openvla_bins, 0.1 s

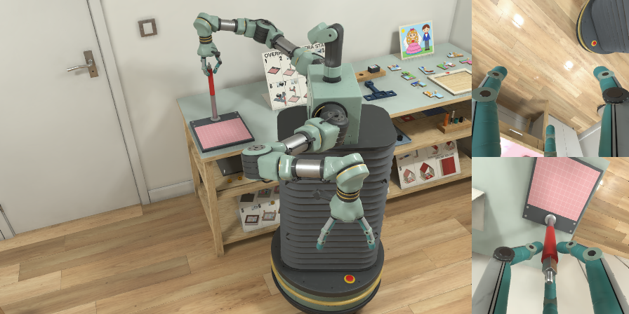R -125 -410 2143, 8 80 59, -99 13 -4, 27, tips 0 -22 146, 18 10 146, -19 11 146. L 311 223 1288, 7 80 59, 6 -60 80, 142, tips 0 82 147, 71 -41 147, -71 -41 147. Base. Camera 1216, -7 -80 -59

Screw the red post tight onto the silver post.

128 128 128 124 95 104 54 128 128 128 129 129 128 127 128 128 128 128 128 128 128 128 255 128 128 128 128 128 128 128 128 128 128 128 128
